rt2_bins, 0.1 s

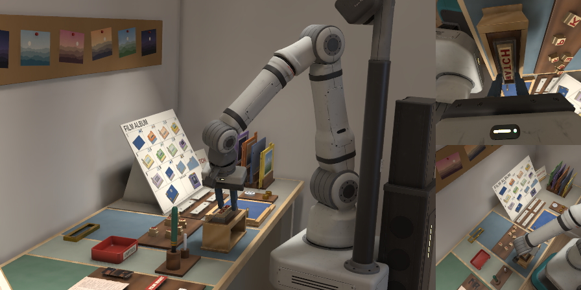R 283 219 100, 10 -42 -90, 98 22 1, 27. Camera -505 1648 581, 49 -85 -19, -86 -51 4

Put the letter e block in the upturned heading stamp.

0 129 128 133 128 128 128 193
